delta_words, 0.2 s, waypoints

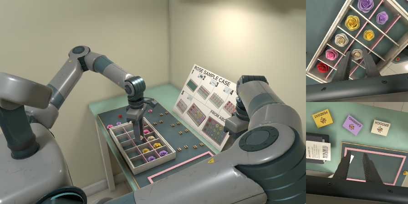R 264 554 583, 0 100 0, -89 0 -46, 34. L -94 660 853, 0 100 0, -31 0 -95, 32. Base. Camera 727, -2 49 87, 100 5 0

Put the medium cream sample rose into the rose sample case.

R right 0 L right 1 down 10 near 1 close 8 B500500500
